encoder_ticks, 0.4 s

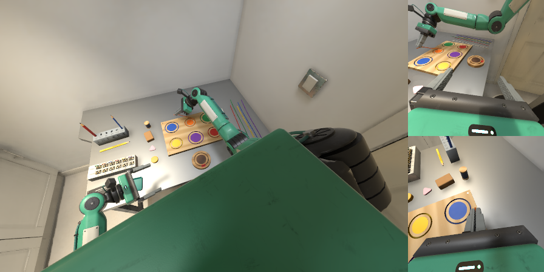R joints 30 12 -5 68 55 -75 112, 728 -204 883, 34 65 -68, 90 -44 4, 2. L joints -11 18 -11 118 82 -75 102, 380 63 943, 5 -95 -32, -99 -1 -12, 110. Torso joints 767. Base. Camera 114 -37 1545, 47 -29 -84, -52 -85 0
2392,2189,1988,2818,2678,1194,3324,2,1928,2254,1919,3386,2980,1199,3208,110,767,0,0,2048

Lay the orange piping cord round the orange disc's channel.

2381,2178,1975,2800,2664,1203,3322,3,1929,2254,1919,3385,2981,1199,3208,110,767,0,0,2048
